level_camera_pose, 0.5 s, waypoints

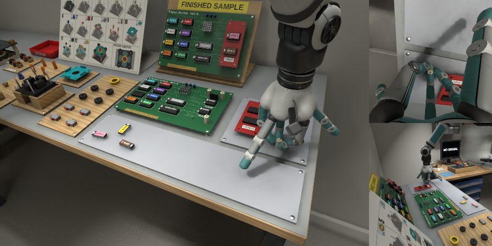R 181 388 386, 0 100 -1, -36 0 93, 9, tips 0 -12 147, 112 -37 130, 7 10 147, -8 10 147, -113 -36 129. Camera 406, -5 64 77, 100 7 0
R545597346500600499464500593009t500500500i500500500m500500500r500500500l500500500

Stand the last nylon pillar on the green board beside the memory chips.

R540587349500600499464500593000t500512493i487505510m494492494r506492494l512504510
